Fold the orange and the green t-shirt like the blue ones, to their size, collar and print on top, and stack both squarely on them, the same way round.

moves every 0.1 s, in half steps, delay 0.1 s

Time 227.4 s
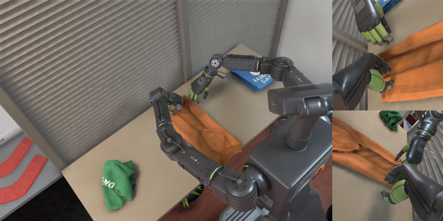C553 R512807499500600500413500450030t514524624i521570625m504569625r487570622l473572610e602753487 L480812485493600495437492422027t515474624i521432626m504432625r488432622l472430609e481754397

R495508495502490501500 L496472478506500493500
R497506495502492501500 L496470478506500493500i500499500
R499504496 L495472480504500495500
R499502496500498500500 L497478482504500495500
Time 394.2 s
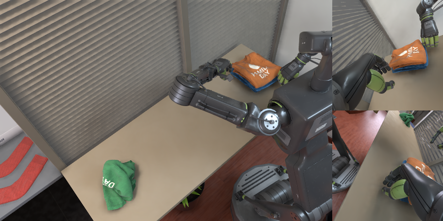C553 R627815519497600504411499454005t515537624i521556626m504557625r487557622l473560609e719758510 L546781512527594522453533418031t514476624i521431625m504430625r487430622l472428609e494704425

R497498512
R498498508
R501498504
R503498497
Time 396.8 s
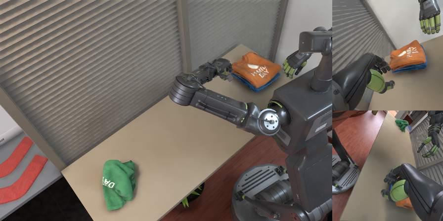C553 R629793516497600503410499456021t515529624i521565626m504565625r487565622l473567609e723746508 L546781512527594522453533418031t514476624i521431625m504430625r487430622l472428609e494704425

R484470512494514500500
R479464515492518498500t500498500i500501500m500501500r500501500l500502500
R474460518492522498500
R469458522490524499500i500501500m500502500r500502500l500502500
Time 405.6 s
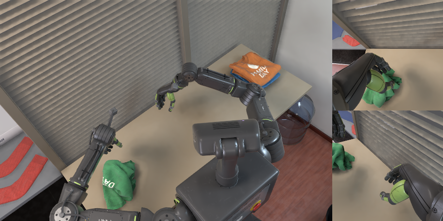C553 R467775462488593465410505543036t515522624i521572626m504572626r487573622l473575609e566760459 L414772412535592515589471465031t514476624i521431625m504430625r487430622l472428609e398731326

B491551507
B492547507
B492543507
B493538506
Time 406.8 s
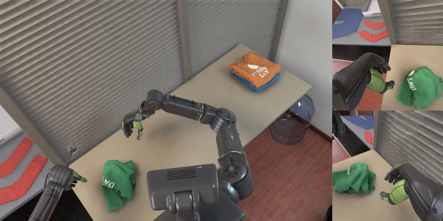C553 R435774429490593465408505539036t515522624i521572626m504572626r487573622l473575609e532760428 L384772377535592517591471469031t514476624i521431625m504430625r487430622l472428609e369731288

hold
hold
hold
L499500498
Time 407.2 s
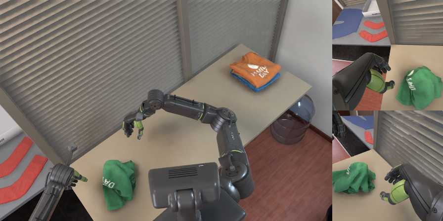C553 R435775429490593464408505539036t515522624i521572626m504572626r487573622l473575609e531760428 L385772378535592517591472469031t514476624i521431625m504430625r487430622l472428609e369731288

L499506502498498499500
L498518506496494499500
L495530509496492499500
L493540510494490500500
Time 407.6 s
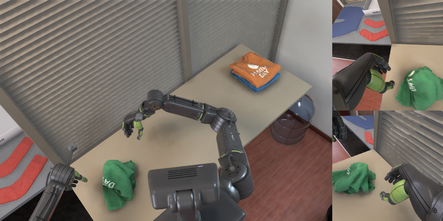C553 R435774429490593465408505539036t515522624i521572626m504572626r487573622l473575609e531760428 L384775379535592516591470472031t514476624i521431625m504430625r487430622l472428609e369732289

L494550513492486500500
L494558515492484498500
L495564517490482497500
L496562515490480499500
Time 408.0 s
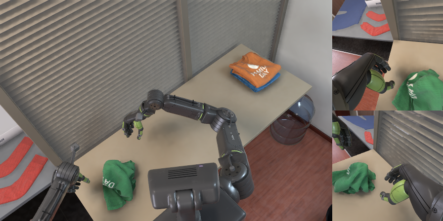C553 R435774429490593465408505539036t515522624i521572626m504572626r487573622l473575609e531760428 L382785381534593514593468482031t514476624i521431625m504430625r487430622l472428609e370736295

L498558516490480499500e509518542
L500554515490480499500e511516543
L502550513490480497500e513518543
L505546510488480497500
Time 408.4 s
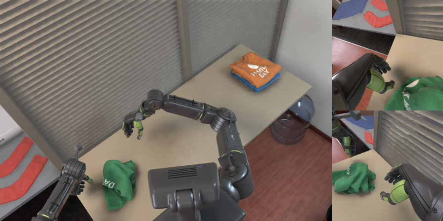C553 R435775429490593465408505539036t515522624i521572626m504572626r487573622l473575609e531760428 L381800386533594512594466501031t514476624i521431625m504430625r487430622l472428609e372740303

L506540508488482499500
L508534509490482499500
L510530509490482499500
L513524506493488504500
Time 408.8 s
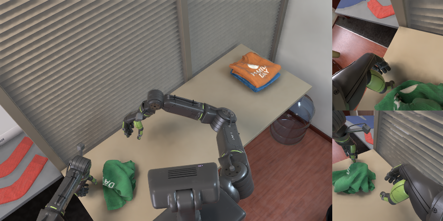C553 R435775429490593465408505539036t515522624i521572626m504572626r487573622l473575609e532760428 L382808387533594509593466515031t514476624i521431625m504430625r487430622l472428609e375744311

L515520504495494509500
L520516502497498512500
L524512503499500512500
L526508503498500514500
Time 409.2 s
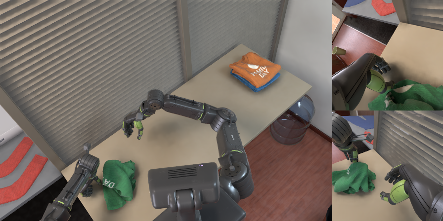C553 R435775429490593464408505539036t515522624i521572626m504572626r487573622l473575609e532760428 L386813389527596506594473522031t514476624i521431625m504430625r487430622l472428609e377747317

L526506505496500513500
L524502505496500513500
L522500504497500512500
L518498501497500510500
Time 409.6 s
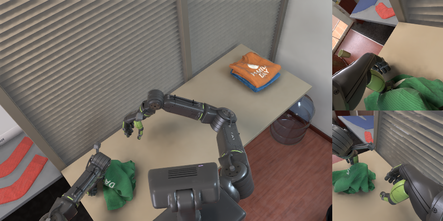C553 R435775429490593464408505539036t515522624i521572626m504572626r487573622l473575609e532760428 L391815390517598504596483523031t514476624i521431625m504430625r487430622l472428609e380748322

L515500500498500506500
L509498498499500504500
L506498500
hold
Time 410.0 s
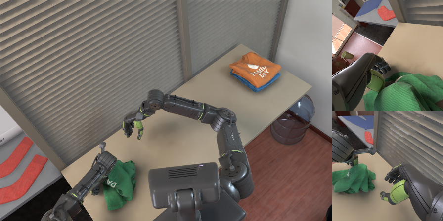C553 R435775429490593464408505539036t515522624i521572626m504572626r487573622l473575609e532760428 L393815390513599503597487523031t514476624i521431625m504430625r487430622l472428609e382748326

hold
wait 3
L499502496
L499504496e501496502
hold
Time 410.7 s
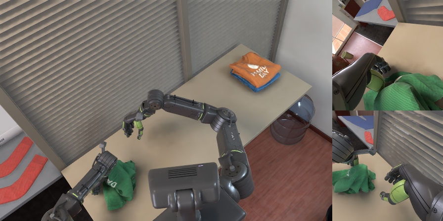C553 R435775429490593464408505539036t515522624i521572626m504572626r487573622l473575609e532760428 L393815391513599503597487523031t514476624i521431625m504430625r487430622l472428609e382748326

Lt501500500
hold
hold
L501500498501500502500
L501502498500500506500
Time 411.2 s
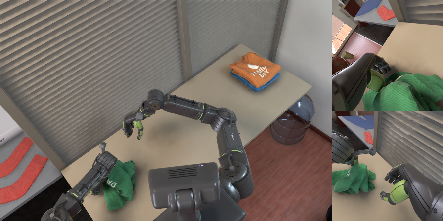C553 R435775429490593464408505539036t515522624i521572626m504572626r487573622l473575609e532760428 L393816391512599503597487523031t515476624i521431625m504430625r487430622l472428609e382747326

L502504499498500508500
L502504499498500508500
L502504499498500506500
L503506497499500504500
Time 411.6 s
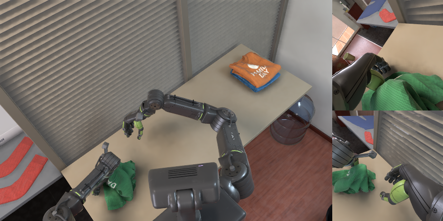C553 R435775429490593464408505539036t515522624i521572626m504572626r487573622l473575609e532760428 L393817391507600502597493523031t515476624i521431625m504430625r487430622l472428609e384748328

L501506496499500504500
L501504498
L501506498t499500500i500499501
hold
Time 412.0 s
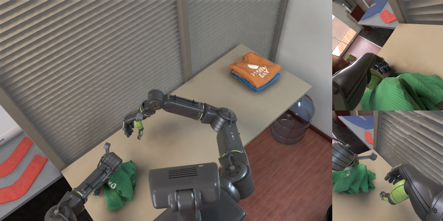C553 R435774429490593464408505539036t515522624i521572626m504572626r487573622l473575609e532760428 L393818391505600501597495523031t515476624i521431625m504431625r487430622l472428609e384749329

L501504496t500497499i500499500r500505500l500505500
Lt501492499i500502500m500502500r500506500
Lt501487497i500505499m500503499
Lt502480495i500509498m500505499
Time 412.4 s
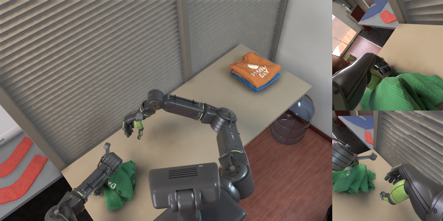C553 R435775429490593464408505539036t515522624i521572626m504572626r487573622l473575609e531760428 L393818391504600501597495523025t515471624i521432625m504431625r487435622l472432609e384749329

Lt502481493i500511497m500506498r500502500l501502500
Lt501489496i500508498m500505499r500502500l501503500
Lt500497500r500503500l500504500
L502502499t500499501i500503500
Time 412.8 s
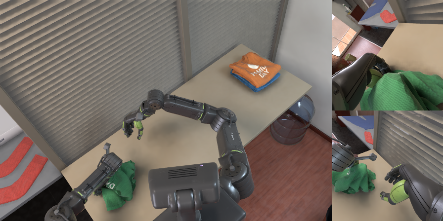C553 R435775429490593464408505539036t515522624i521572626m504572626r487573622l473575609e531760428 L393818391505600501597495523001t517455619i521440623m504438623r487437622l473435609e384749329

Lt500500501m500502501r500503500l500502500
L502504499t499501501i500502500l500502500
Lt499503502r500503500l500503500
Lt499505502i500500501m500500501
Lt500503501i500500501m500500501r500502500l500502500
Lm500500501
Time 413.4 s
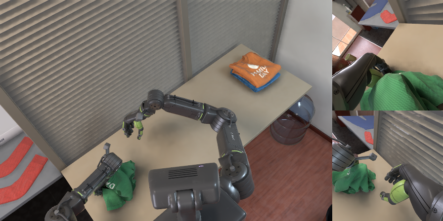C553 R435774429490593464408505539036t515522624i521572626m504572626r487573622l473575609e531760428 L393818390504600501597495523003t516458622i521442624m504440624r487442622l472440609e384749329

Lt500496499i500502500m500502500r500501500l500501500
L504504499t501492498i500504499m500503500r500501500
Lt501486494i500508497m501505498l500501500
Lt502485493i500510496m501505498r500502500l500502500
Lt502482492i500512496m500506498
Lt502482491m500506498
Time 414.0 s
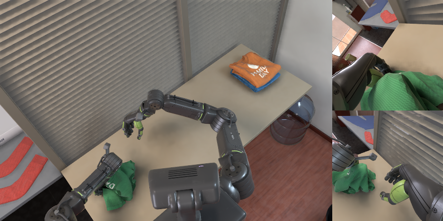C553 R435775429490593464408505539036t515522624i521572626m504572626r487573622l473575609e531760428 L393818390504600501597495523000t516456621i521442624m504442624r487443622l472441609e385749329

L502504499i499513496
Lt501481491i499514495m500506498r500501500l500501500
L502504499
Li499515495r500502500
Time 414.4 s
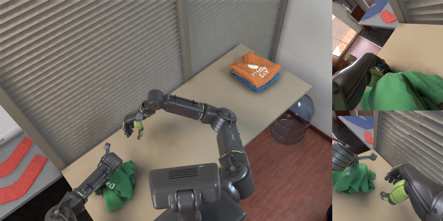C553 R435774429490593465408505539036t515522624i521572626m504572626r487573622l473575609e531760428 L393818390504600501597495523000t517455621i521441625m504444624r487445622l472443609e384749329

Lt501481491m501506498l501501500
Li499516494
Lt501480490r500501500l500502500
Li499516494
Lm500506497
L502504501
R501494498 L502502499501502498500
R501492498 L502500499
